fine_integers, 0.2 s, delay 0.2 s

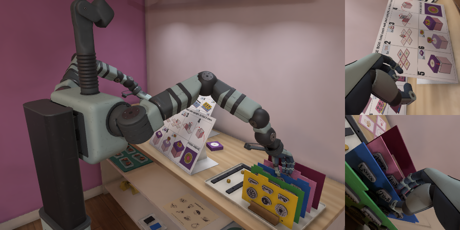R 477 -582 159, -4 -26 -97, 97 -23 2, 26, tips 13 20 104, 18 59 105, 3 59 106, -10 59 102. L 578 232 212, 17 -5 -98, -37 92 -11, 15, tips 14 -20 90, 14 -59 91, 5 -36 62, -9 -33 56. Base. Camera -435 -774 690, 73 59 -34, 63 -78 0
47689,-58220,15878,23187,18256,-2856,2599,1283,2011,10431,1759,5864,10522,341,5877,10552,-1041,5884,10227,57770,23178,21199,-5702,29249,-1200,1467,1373,-2032,9018,1445,-5879,9103,494,-3640,6248,-874,-3339,5551,0,0,0

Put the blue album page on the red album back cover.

47754,-58261,12306,23182,18251,-2838,2622,1287,1925,10415,1757,5883,10526,343,5925,10573,-1043,5878,10231,57744,23150,21219,-5698,29246,-1197,1434,1444,-2055,9026,1446,-5893,9108,492,-3642,6183,-878,-3347,5552,0,0,0
